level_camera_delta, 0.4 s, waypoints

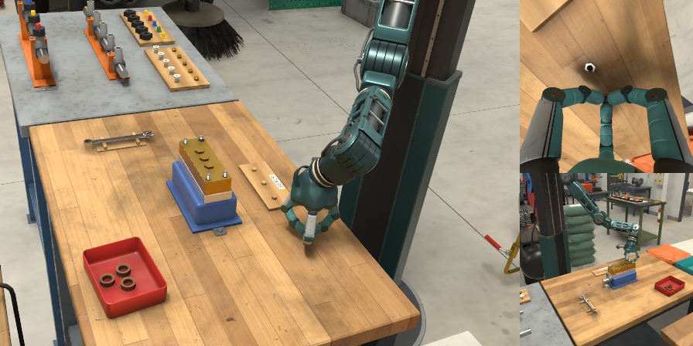R 167 790 972, 0 100 0, 81 0 -59, 8, tips 0 -13 136, 10 6 136, -11 6 136. Base. Camera 807, 5 55 83, 100 -9 0

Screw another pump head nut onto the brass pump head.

R490480500500494500492t500507495i491494493m509494494 B500500501
